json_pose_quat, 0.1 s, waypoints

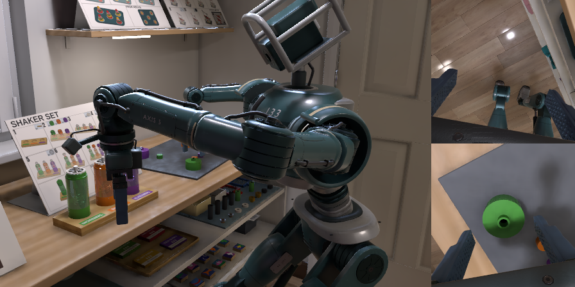R 198 -491 77, -1 0 -100, 59 -81 0, 75. L 502 212 199, 0 0 -100, 0 -100 0, 110. Base. Camera 530 1021 558, -26 -93 -28, -96 26 1
{"right": {"position": [0.198, -0.491, 0.077], "rotation": [0.000, 0.951, 0.309, -0.004], "gripper": 0.075}, "left": {"position": [0.502, 0.212, 0.199], "rotation": [0.000, -1.000, 0.000, 0.000], "gripper": 0.110}, "base": [0.000, 0.000, 0.000]}

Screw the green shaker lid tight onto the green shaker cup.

{"right": {"position": [0.198, -0.491, 0.067], "rotation": [0.000, 0.952, 0.305, -0.001]}}
